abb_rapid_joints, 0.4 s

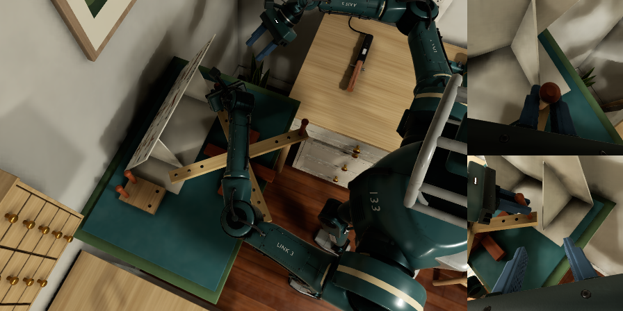R joints 84 65 -79 89 -64 55 -40, 569 -279 217, 43 61 -67, 82 -57 0, 51. L joints 75 -1 -76 66 45 -59 -143, 621 -135 146, 59 -37 -71, -54 -84 -2, 15. Torso joints 467. Base. Camera 272 360 1117, 19 -32 -93, -87 -48 -2
T_ROB_R: MoveAbsJ [83.9,65.5,-79.2,88.7,-64.3,55.4,-39.9], vmax, fine, tool0;
T_ROB_R: g_MoveTo 50.5;
T_ROB_L: MoveAbsJ [75.2,-1.2,-76.2,66.0,44.9,-59.3,-143.3], vmax, fine, tool0;
T_ROB_L: g_MoveTo 14.7;
Set_torso [466.9];
Set_base [0.0,0.0,0.0];

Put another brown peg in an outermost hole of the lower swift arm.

T_ROB_L: MoveAbsJ [75.2,-1.5,-76.3,65.3,45.0,-59.2,-143.6], vmax, fine, tool0;
T_ROB_L: g_MoveTo 31.7;
Set_base [-0.1,0.0,0.0];
